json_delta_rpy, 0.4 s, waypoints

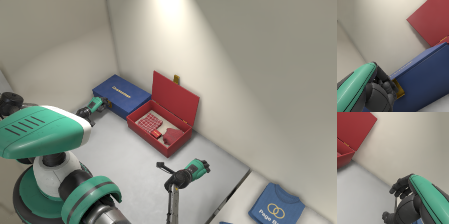R 478 -315 174, 34 0 -94, 94 0 34, 44, tips 15 17 125, 21 76 126, 4 76 125, -12 77 121, -28 79 110. L 527 407 77, 76 5 -65, -65 -4 -76, 0, tips 21 -44 80, 17 -47 124, 6 -43 74, -10 -40 66, -22 -39 60. Base. Camera -43 -644 1205, 50 47 -73, 68 -73 -1

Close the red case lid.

{"right": {"position": {"x": 18.3, "y": 28.7, "z": 15.1}, "rotation": {"roll": 0.1, "pitch": -2.4, "yaw": 0.0}, "grip": 0.33, "thumb": {"thumb_x": 0.0, "thumb_y": 7.8, "thumb_z": -0.5}, "index": {"index_x": 0.0, "index_y": -6.9, "index_z": -0.4}, "middle": {"middle_x": 0.5, "middle_y": -5.8, "middle_z": 0.0}, "ring": {"ring_x": 0.0, "ring_y": -6.7, "ring_z": 0.0}, "little": {"little_x": 0.0, "little_y": -6.9, "little_z": -0.1}}, "left": {"position": {"x": -13.5, "y": -1.0, "z": 1.1}, "thumb": {"thumb_x": 0.2, "thumb_y": -0.1, "thumb_z": -0.1}, "index": {"index_x": -0.6, "index_y": -2.1, "index_z": 0.5}, "middle": {"middle_x": 0.0, "middle_y": 0.0, "middle_z": -0.1}, "ring": {"ring_x": 0.0, "ring_y": 0.0, "ring_z": -0.1}, "little": {"little_x": 0.3, "little_y": -0.2, "little_z": 0.3}}, "base": {"forward": 0.0, "left": -0.1, "turn_left": 0.0}}
